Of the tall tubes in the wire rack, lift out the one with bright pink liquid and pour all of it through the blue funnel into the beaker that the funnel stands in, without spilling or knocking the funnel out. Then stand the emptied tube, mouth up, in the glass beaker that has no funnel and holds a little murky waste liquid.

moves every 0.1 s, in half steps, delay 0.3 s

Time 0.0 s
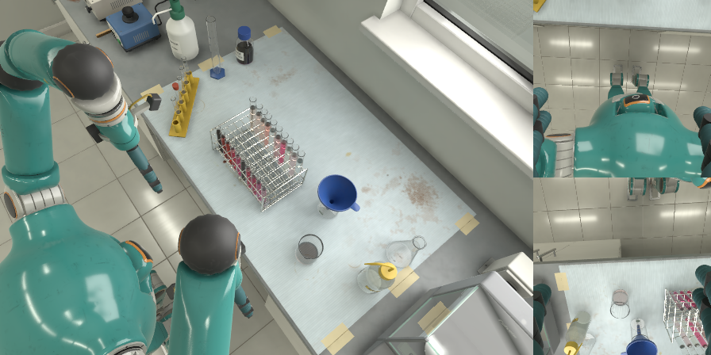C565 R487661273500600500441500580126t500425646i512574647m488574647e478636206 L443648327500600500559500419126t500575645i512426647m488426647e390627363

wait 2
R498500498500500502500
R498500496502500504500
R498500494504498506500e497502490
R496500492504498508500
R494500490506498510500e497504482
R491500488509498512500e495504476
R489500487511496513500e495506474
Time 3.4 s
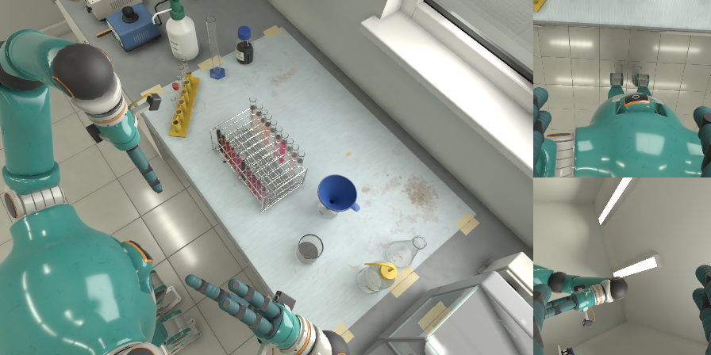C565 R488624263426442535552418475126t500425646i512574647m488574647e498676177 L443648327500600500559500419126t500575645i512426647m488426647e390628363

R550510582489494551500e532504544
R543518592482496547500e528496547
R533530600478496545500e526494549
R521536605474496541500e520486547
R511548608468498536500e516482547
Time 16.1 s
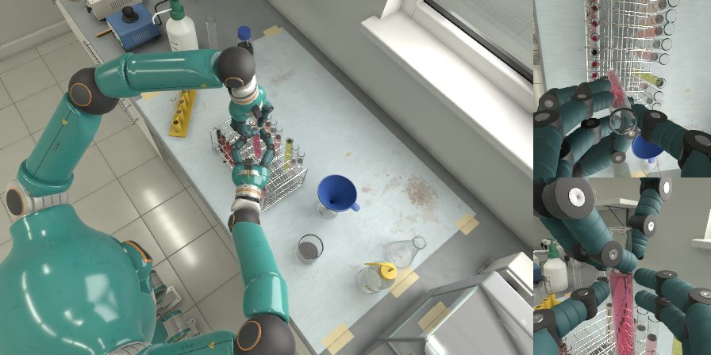C565 R500687365509497600599491490020t500481645i512518647m488518647e505649245 L500677366516598512578480559009t500514645i512485646m488492646e419642360

Rt500519492i500486494m500486494
Rt500526487i500481491m500481491
Rt500525488i500481492m500481492
hold
Lt500492497i500512495m500504498
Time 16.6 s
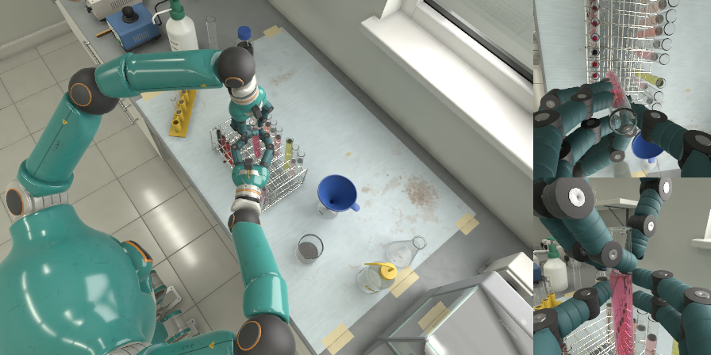C565 R500687365509497600599491490015t500483645i512515647m488515646e505649244 L500677366516598512578480559009t500514645i512485646m488492646e419642360

Lt500497499i500504498m500502499
Lt500501500i500499500m500499500
Lt500502500i500498500m500498500
Lt500503500i500497500m500497500
Lt500504500i500496500m500496500
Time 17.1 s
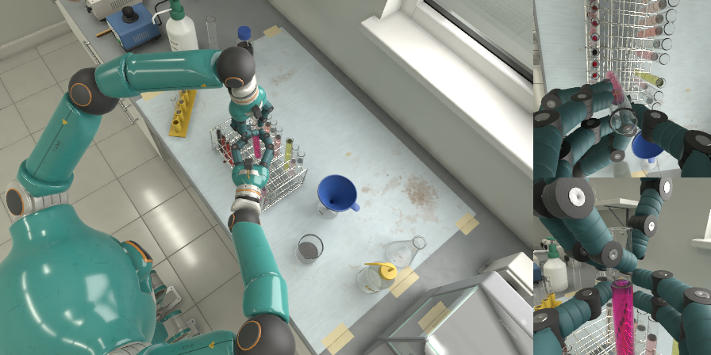C565 R500687365509497600599491490014t500484645i512515646m488515646e505649245 L500677366516598512578480559010t500515645i512484647m488491646e419642360

Lt500512500i500488500m500482500
Lt500516501i500485500m500474500
Li500489500m500481500
Lt500507500m500491500
hold
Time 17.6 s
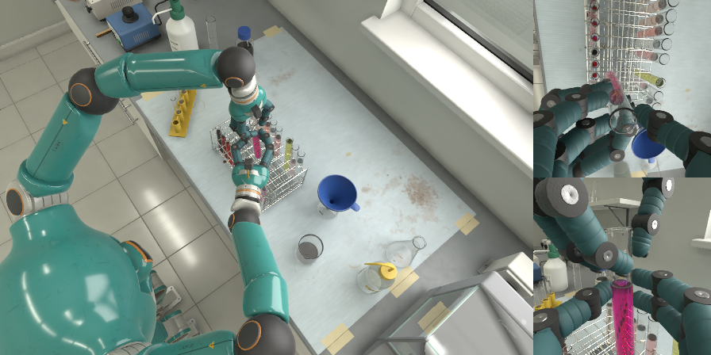C565 R500687365509497600599491490014t500484645i512515646m488515646e505649245 L500677366516598512578480559023t500521645i512478647m488485646e419642360

hold
hold
L498492500
L496480498
L492468496
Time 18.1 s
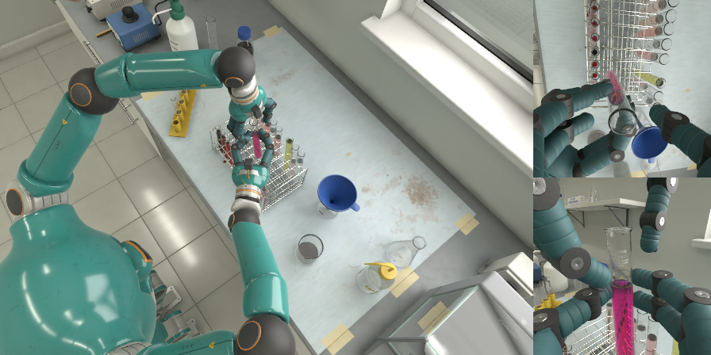C565 R500687365509497600599491490014t500484645i512515646m488515646e505649244 L500677366516598512578480559050t500534645i512467647m488467646e419642360

L492460496
R506496498498500498500 L490458499
R516492493496500496500 L490462501
R529486487494498494500 L485470511
R543484480492498490500 L477476521
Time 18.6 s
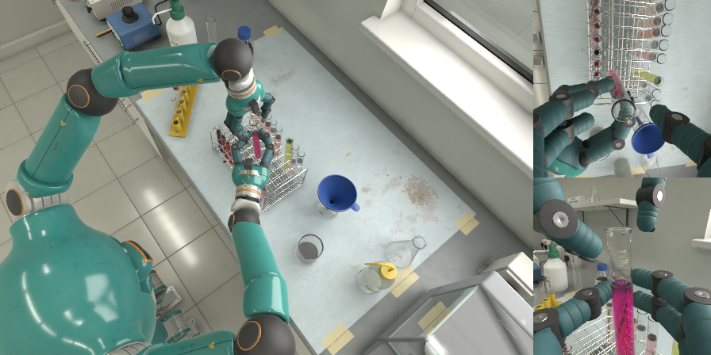C565 R500687365509497600599491490014t500484645i512515646m488515646e505649244 L498671366516598512578480559050t500534645i512467647m488467646e419640358

R559480473487496487500 L466478538
R571480468485494485500 L456478548
R578484464483494483500 L453480554e461484524
R578488464481494481500 L453484554e461488524
R572496466483496483500 L460486546e471494523
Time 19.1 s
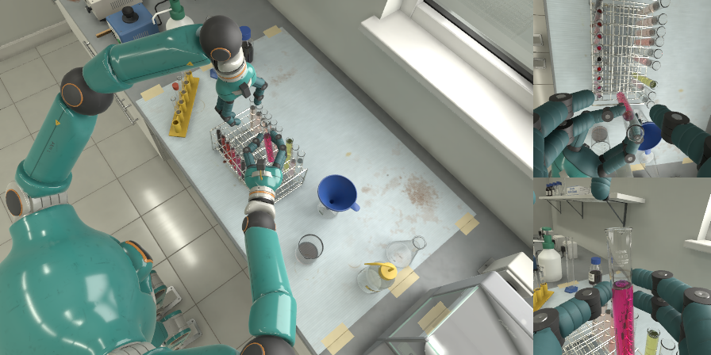C565 R510684361508504600598483493014t500484645i512515646m488515646e507649235 L493663370516598512579480559050t500534645i512467647m488467646e416638359

R565506473487498487500 L470490536
R555506475489498487500 L477492529
R551510475489496487500 L477496527
R563518471485494485500 L477494525
R580534464481494481500 L481494523
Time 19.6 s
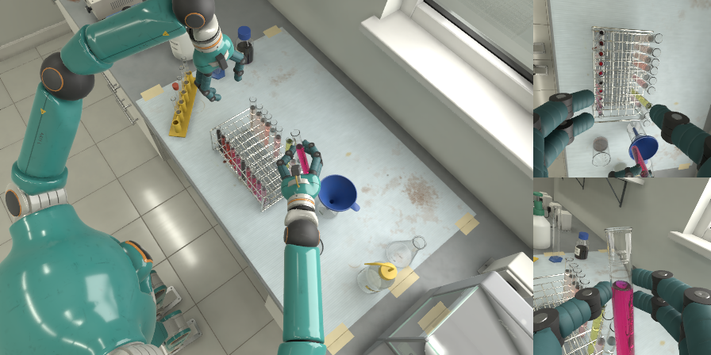C565 R529682352505518598595468501014t500484645i512515646m488515646e515666221 L481658383517598512578480559050t500534645i512467647m488467646e407636365

R590546461481494477500 L491498514
R590554461479492477500
R586560464479492477500
R580560466479494477500e505518516
R567560473481496479500
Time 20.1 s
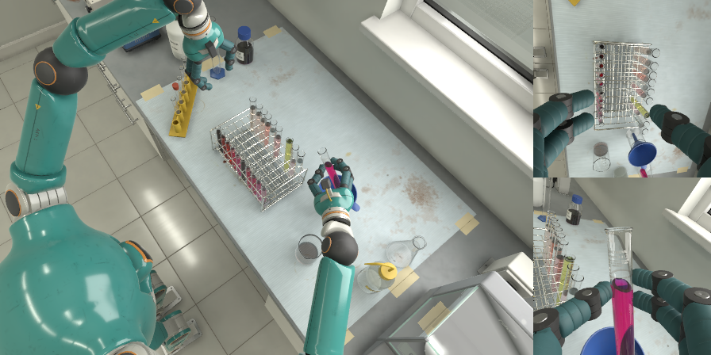C565 R549690343505532595588454511014t500484645i512515646m488515646e520682218 L476657389517598512578480559050t500534645i512467647m488467646e403636368

R555556477483496481500
R539556484485496485500 L500500500
R525544489489498489500
R512534495492498492500
R504522498494500494500
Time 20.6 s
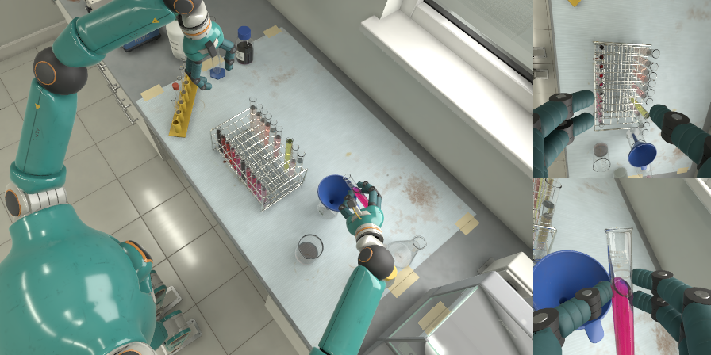C565 R569707334508548588577441525014t500484645i512515646m488515646e522689223 L476657389516598512578480559050t500534645i512467647m488467646e403636368

hold
R500502500
hold
hold
hold
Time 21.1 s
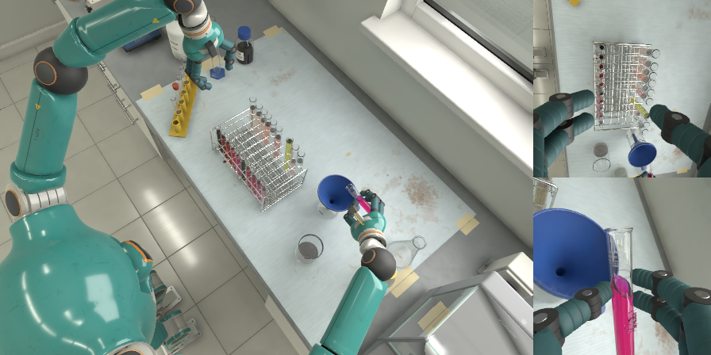C565 R573715333510553584572438531014t500484645i512515646m488515646e522691224 L476657389516598512578480559050t500534645i512467647m488467646e403636368

hold
hold
hold
hold
hold
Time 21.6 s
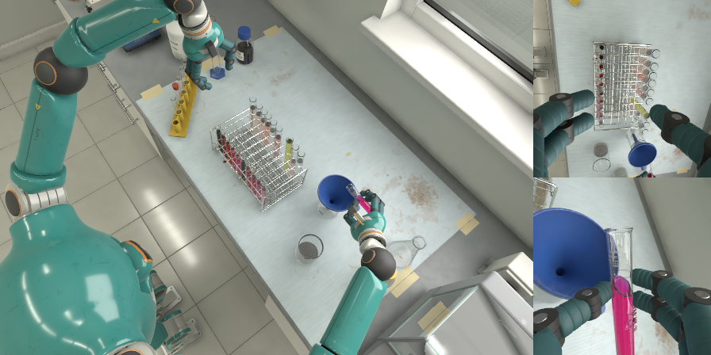C565 R573715333510553584572438531014t500484645i512515646m488515646e522691224 L476657389516598512578480559050t500534645i512467647m488467646e403636368

hold
R502504502499492490500
R506508506497486478500
R508506510496480468500
R507500514496476462500
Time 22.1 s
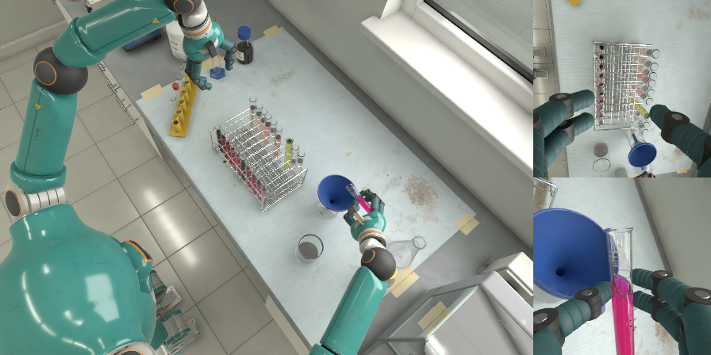C565 R573715333510553584572438530014t500484645i512515646m488515646e522691224 L476657389516598512578480559050t500534645i512467647m488467646e403636368

R507498512496478464500
R504496510496482470500
R502498508497486478500
R502498508497488482500e501496512
R502498506499490484500e500496508
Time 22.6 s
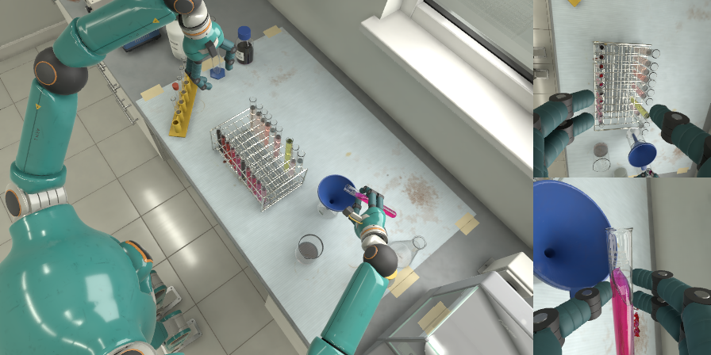C565 R575716336510553584545422543014t500484645i512515646m488515646e523694228 L476657389516598512578480559050t500534645i512467647m488467646e403636368

R502498504499492486500
R502500504499492486500
R502500504497492488500
R502498504497492488500
R500498504499492488500
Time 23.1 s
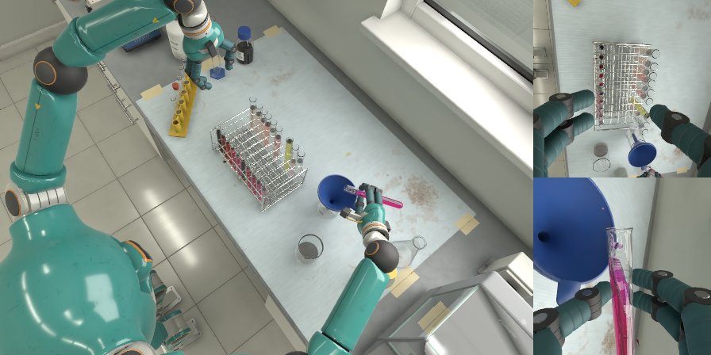C565 R576715337510553584526417549014t500484645i512515646m488515646e523694230 L476657389516598512578480559050t500534645i512467647m488467646e403636368

R500500504499492488500
R502500504499492486500
R502500506497492484500
R500500506497490484500
R498498508499488480500
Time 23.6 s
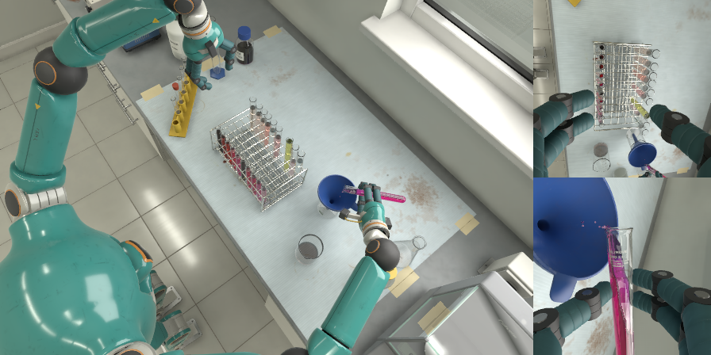C565 R576715338510553584512415552014t500484645i512515646m488515646e523695232 L476657389516598512578480559050t500534645i512467647m488467646e403636368

R498500508499486476500
R499498510497482472500
R497492512494478468500
R495486514496478466500
R495486512496482470500
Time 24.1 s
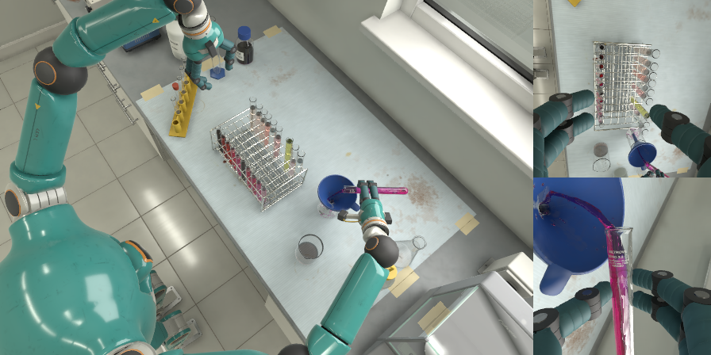C565 R576715340510553584492416554014t500484645i512515646m488515646e523696234 L476657389516598512578480559050t500534645i512467647m488467646e403636368

R496492508497486478500
R498494504499490484500
R498496502499494490500
R498496502500496492500
R498496502500496494500
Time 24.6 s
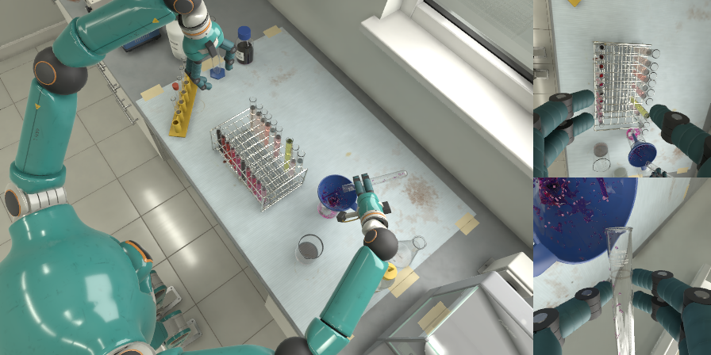C565 R575713343510553584462424553014t500484645i512515646m488515646e523695237 L476657389516598512578480559050t500534645i512467647m488467646e403636368

R498498502
R500500502500498498500
hold
hold
hold
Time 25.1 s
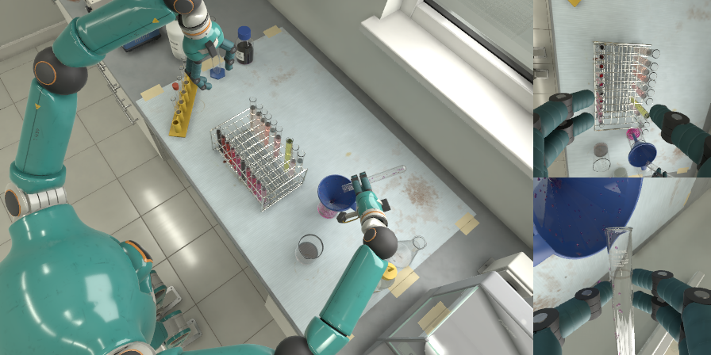C565 R574712344510553584453428551014t500484645i512515646m488515646e523695237 L476657389516598512578480559050t500534645i512467647m488467646e403636368

hold
hold
hold
hold
R500496498500502506500
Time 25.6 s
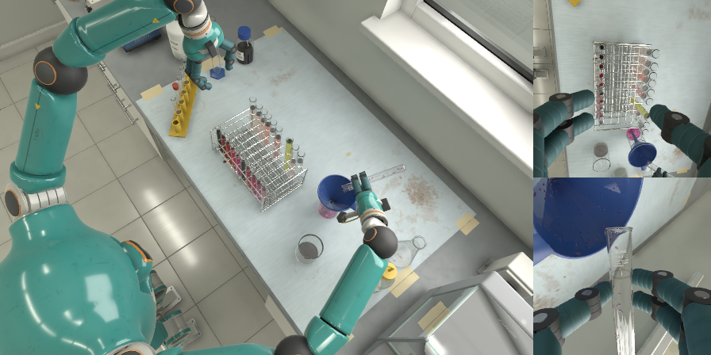C565 R575712344510553584452428551014t500484645i512515646m488515646e523695238 L476657389516598512578480559050t500534645i512467647m488467646e403636368

R498490498501504512500
R496480498503506520500
R494474494504510530500e498482500
R489470487504514542500
R483466477505516554500
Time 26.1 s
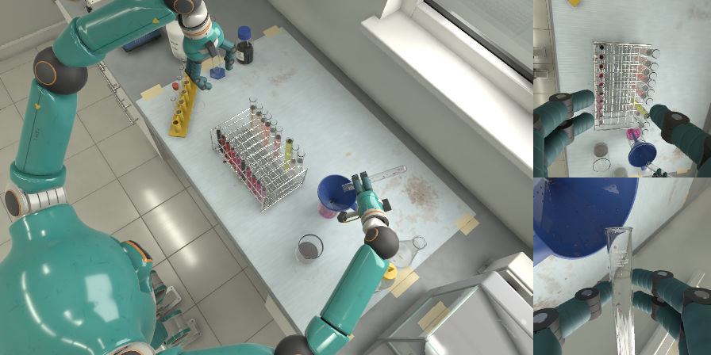C565 R574711344509553584456426551014t500484645i512515646m488515646e523695238 L476657389516598512578480559050t500534645i512467647m488467646e403636368

R472464469507520562500
R464466462507522568500
R458470456508522572500
R456474452508522572500e496496430
R453480450508522572500e492496422
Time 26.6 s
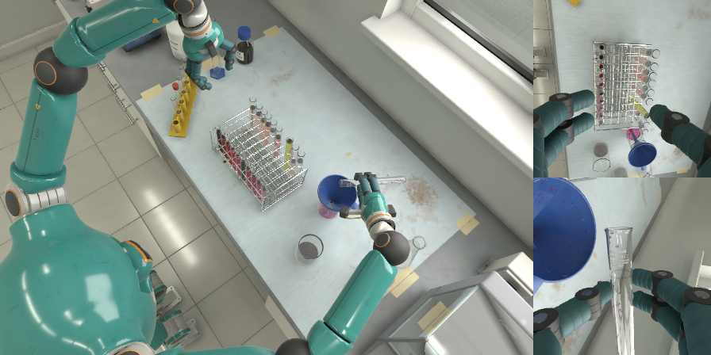C565 R570703339498550586498414550014t500484645i512515646m488515646e523691234 L476657389516598512578480559050t500534645i512467647m488467646e403636368

R453488450508522572500e488502421
R452496452508522572500e484516421
R452504452508522572500e482532423
R453506450510520570500e478538425
R456512452507520566500e474536427
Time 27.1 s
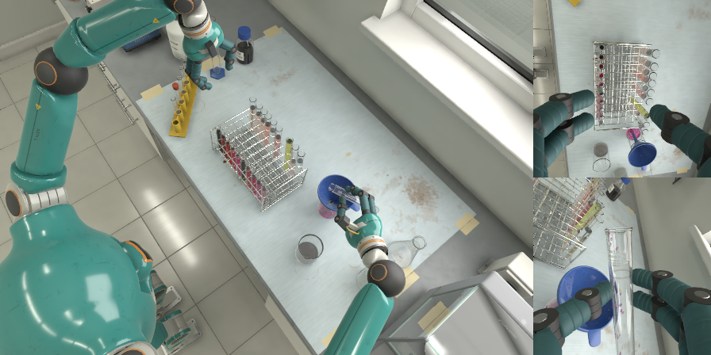C565 R558696326487538592562431537014t500484645i512515646m488515646e521691215 L476657389516598512578480559050t500534645i512467647m488467646e403636368

R458508458507518556500e471526431
R462512464504514548500e475522447
R471508471504510536500e478516459
R479512479503506524500e482514469
R487506487503502512500e489512481
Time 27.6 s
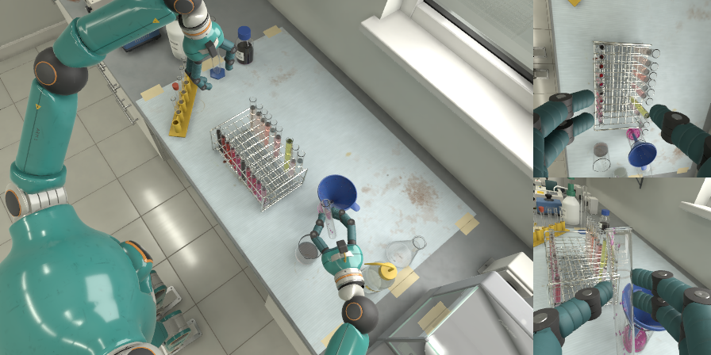C565 R545698314487523597596480518014t500484645i512515646m488515646e515699194 L476657389516598512579480559050t500534645i512467647m488467646e403636368

R494506494500500506500e496512492
R498500498e498506496
Re500502500
hold
hold
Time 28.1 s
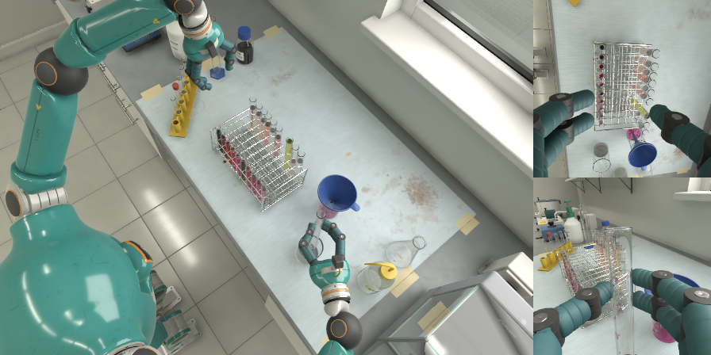C565 R540700308488517598599500512014t500484645i512515646m488515646e511702187 L476657389516598512578480559050t500534645i512467647m488467646e403636368

hold
hold
hold
hold
hold
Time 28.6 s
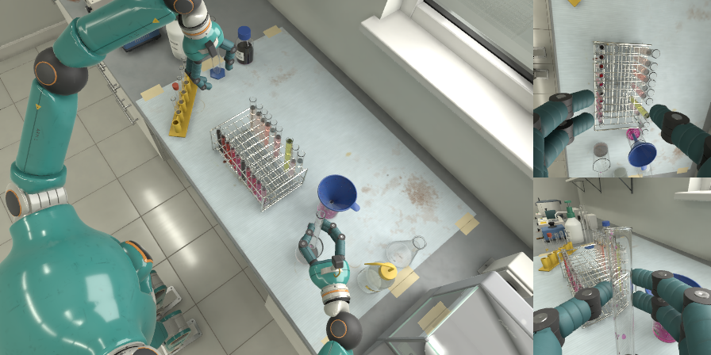C565 R540700308488517598599500512014t500484645i512515646m488515646e510702187 L476657389516598512578480559050t500534645i512467647m488467646e403636368

hold
R500510502
R502522504e502522504
R502542506498500500500e502540506
R500556506e500552506
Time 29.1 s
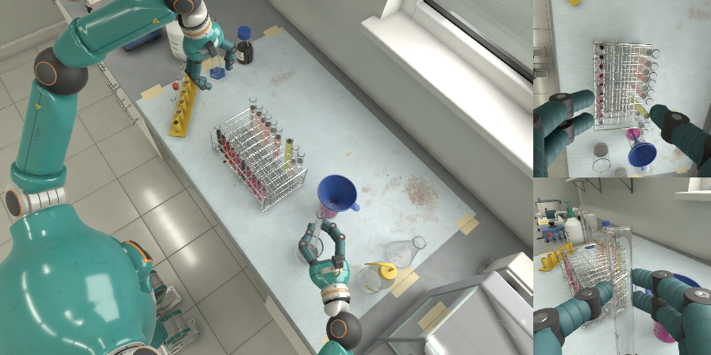C565 R540700308488518598599500512014t500484645i512515646m488515646e510702187 L476657389516598512578480559050t500534645i512467647m488467646e403636368

R500564504498500500500e498550506
R500568504496500500500
R500566504
R500562504
R500546502498500498500
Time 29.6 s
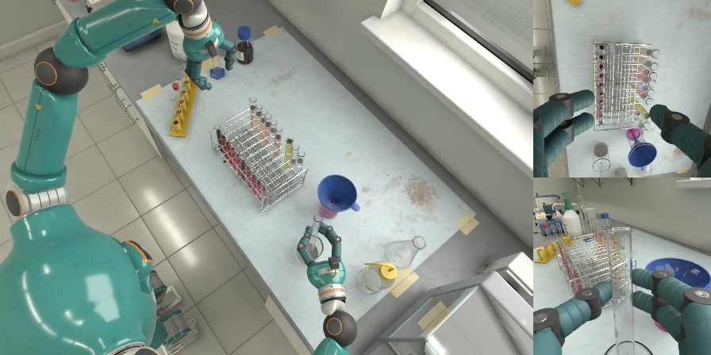C565 R540712310488519597599500512014t500484645i512515646m488515646e511713188 L476657389516598512578480559050t500534645i512467647m488467646e403636368

R500530500
R498514500
hold
R500500500
hold
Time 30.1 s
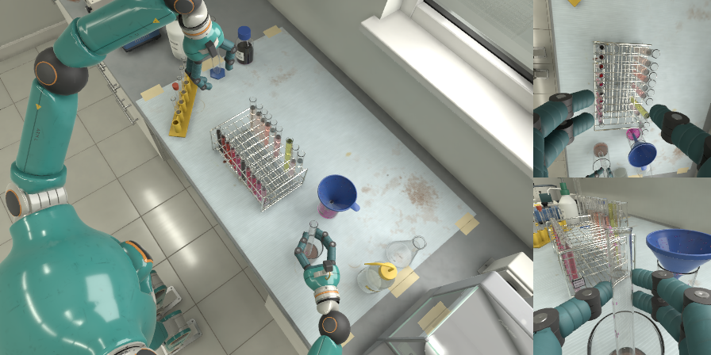C565 R540726310488521597599500512014t500484645i512515646m488515646e510720189 L476657389516598512578480559050t500534645i512467647m488467646e403636368

hold
R500504500
R500508500
R500510500
R500510500
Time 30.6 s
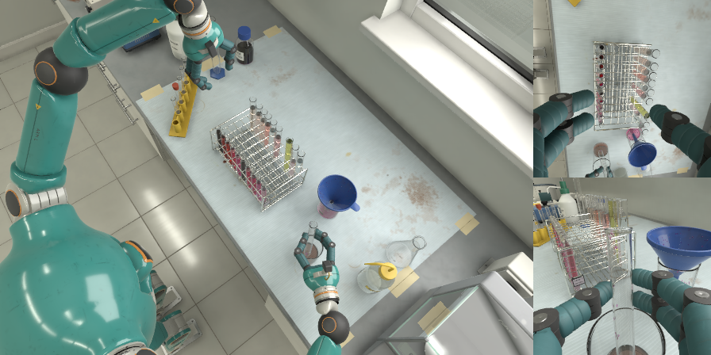C565 R540727310488521597599500512014t500484645i512515646m488515646e510721189 L476657389516598512578480559050t500534645i512467647m488467646e403636368

R500510500
R500510500
R500510500
R500500500
hold
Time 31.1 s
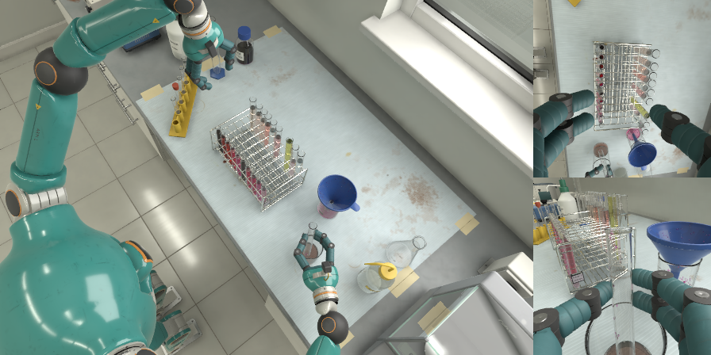C565 R540729310488521597599500512014t500484645i512515646m488515646e509722189 L476657389516598512578480559050t500534645i512467647m488467646e403636368

hold
hold
hold
hold
Rt500518492i500485494m500485494
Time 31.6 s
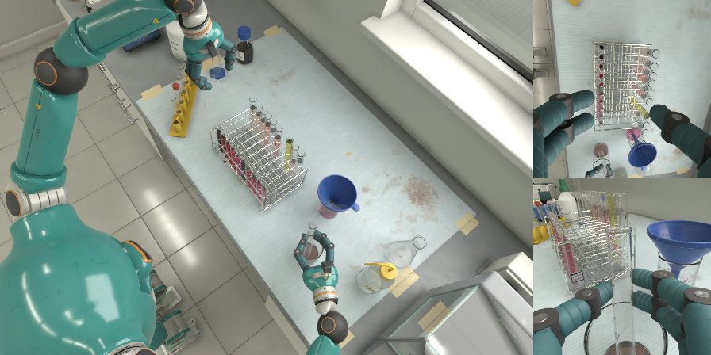C565 R540729310488521597599500512014t500484645i512515646m488515646e509723189 L476657389516598512579480559050t500534645i512467647m488467646e403636368

Rt500506498i500495499m500495499
Rt500499500i500501500m500501500
Rt500498500i500502500m500502500
Rt500497500i500503500m500503500
Rt500497500i500504500m500504500
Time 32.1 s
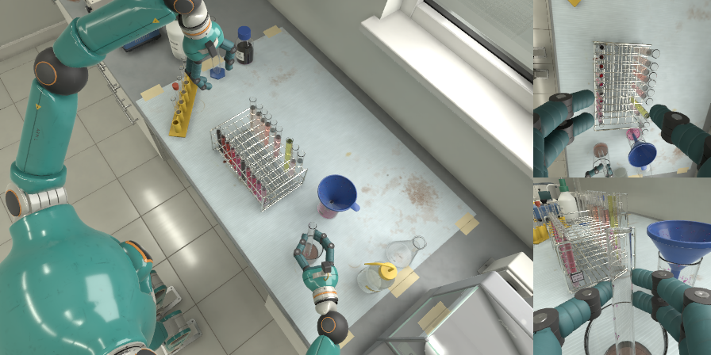C565 R540729310488521597599500512014t500484645i512515647m488515646e509722189 L476657389516598512578480559050t500534645i512467647m488467646e403636368

Rt500492500i500508500m500508500
hold
hold
hold
R500500498m500501500
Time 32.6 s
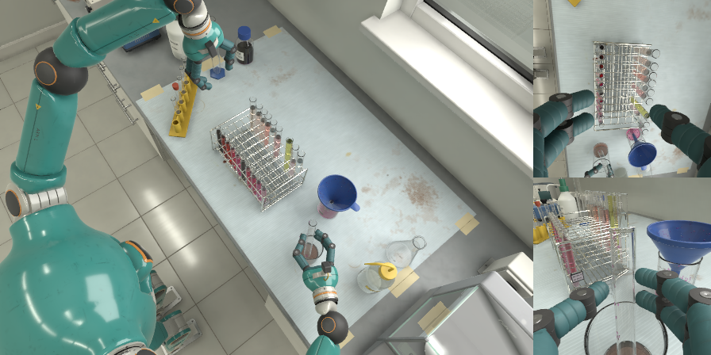C565 R540730310488521597599500512023t500479645i512520647m488520647e509722189 L476657389516598512578480559050t500534645i512467647m488467646e403636368

R500498494
R501496486
R503488474
R504478462
R506462454e485488471
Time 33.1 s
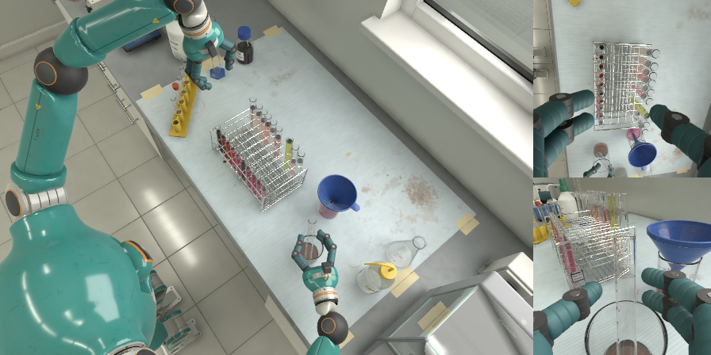C565 R540729310488521597599500512035t500473645i512526647m488526647e509722189 L476657389516598512578480559050t500534645i512467647m488467646e403636368

R505448450e483488471
R506436452e485488475
R506428456e489478479
R506428466e495474486
R505428476e500480496
